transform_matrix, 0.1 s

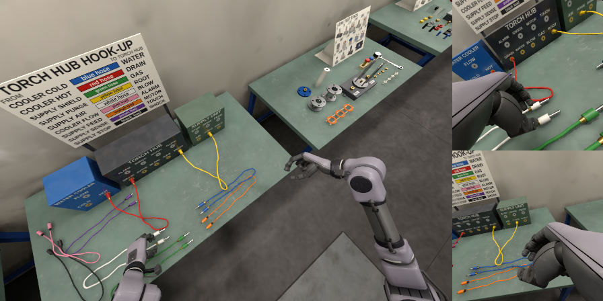R 419 -244 278, -28 63 -72, 95 26 -14, 23, tips 15 28 124, 22 66 125, 5 66 125, -11 40 66, -27 37 59. L 171 310 68, 10 -10 -99, -86 -51 -4, 23, tips 15 -28 124, 22 -66 125, 5 -66 125, -11 -40 66, -27 -38 59. Base. Head 0 64. Camera 222 0 873, 44 0 -90, 0 -100 0
right matrix: -0.100 0.954 -0.281 0.419 0.729 0.263 0.632 -0.244 0.677 -0.142 -0.722 0.278; gripper: 0.023; thumb: 0.015 0.028 0.124; index: 0.022 0.066 0.125; middle: 0.005 0.066 0.125; ring: -0.011 0.040 0.066; little: -0.027 0.037 0.059
left matrix: 0.498 -0.861 0.100 0.171 -0.856 -0.507 -0.100 0.310 0.137 -0.036 -0.990 0.068; gripper: 0.023; thumb: 0.015 -0.028 0.124; index: 0.022 -0.066 0.125; middle: 0.005 -0.066 0.125; ring: -0.011 -0.040 0.066; little: -0.027 -0.038 0.059
base: 0.000 0.000 0.000
head: 0.000 1.116

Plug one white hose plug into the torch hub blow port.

right matrix: -0.100 0.954 -0.282 0.419 0.729 0.263 0.632 -0.244 0.677 -0.142 -0.722 0.278; gripper: 0.022
left matrix: 0.484 -0.870 0.098 0.175 -0.864 -0.492 -0.103 0.305 0.138 -0.035 -0.990 0.045
head: 0.001 1.116
